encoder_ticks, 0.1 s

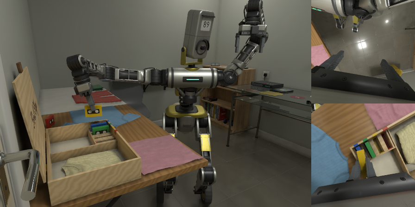R joints 107 69 -90 62 -77 112 -106, 428 -495 156, -7 25 -97, 97 23 -1, 16. L joints 13 142 34 97 -24 115 -145, 223 258 408, 0 0 -100, 0 100 0, 110. Torso joints 266. Base. Camera 1303 -195 423, -96 -2 -27, -2 100 1
3267,2831,1018,2753,1173,3318,846,16,2197,3662,2439,3156,1775,3357,399,110,266,0,0,2048

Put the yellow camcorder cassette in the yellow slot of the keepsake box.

3246,2762,1020,2710,1176,3313,789,13,2197,3662,2439,3156,1775,3357,399,110,266,0,0,2048
